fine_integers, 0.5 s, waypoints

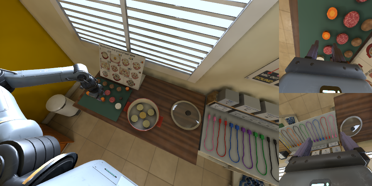R 413 -490 1195, 0 0 -100, 0 100 0, 94. L 332 441 876, 0 0 -100, 99 15 0, 44. Base. Head 29 64. Camera 214 30 1558, 38 21 -90, 48 -88 0
41257,-49028,119530,-2,31405,24,9400,33159,44117,87585,20423,23856,-29,4449,0,0,0,4993,11168

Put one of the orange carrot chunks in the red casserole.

41277,-49048,119585,0,31407,9,9400,32890,45439,84922,21490,22881,54,4449,-4,-16,2,4989,11170
